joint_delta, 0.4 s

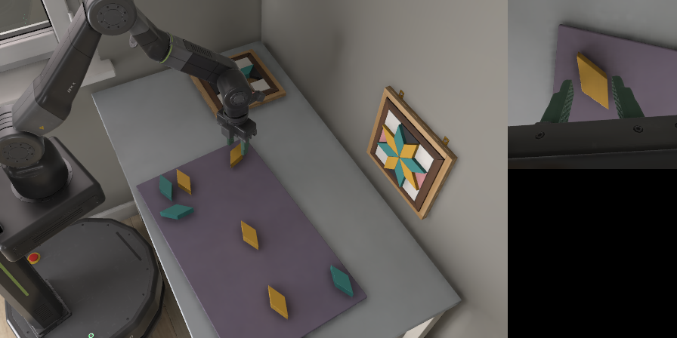R joints 24 51 79 0 51 -29, 534 -286 55, 0 0 -100, 8 -100 0, 46. Torso joints 433. Base. Camera -61 -997 1169, 41 44 -80, 73 -68 0

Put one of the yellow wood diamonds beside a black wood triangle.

R503504503501493493500 B500500500
